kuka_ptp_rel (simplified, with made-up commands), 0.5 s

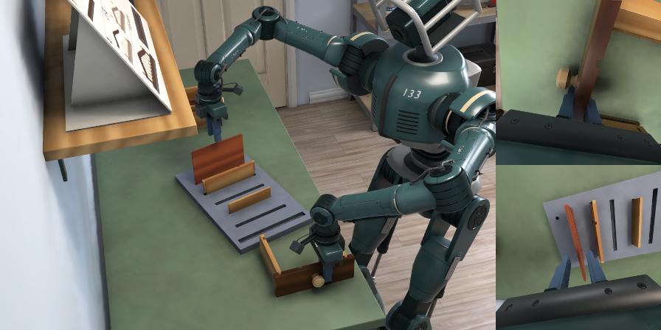R joints 121 66 -123 96 -78 85 29, 454 -391 173, -1 -1 -100, 5 100 -1, 30. L joints 99 31 -121 97 -85 63 -135, 466 147 30, 1 0 -100, -29 -96 0, 16. Torso joints 417. Base. Camera 1258 1126 1281, -42 -70 -58, -83 55 -6

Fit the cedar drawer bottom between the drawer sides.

R: PTP_REL {A1 -8.94, A2 0.69, A3 1.27, A4 0.20, A5 -4.28, A6 -7.17, A7 0.62}
L: PTP_REL {A1 0.06, A2 0.08, A3 -0.01, A4 0.14, A5 -0.05, A6 -0.01, A7 0.07}
L: GRIP(0.0)
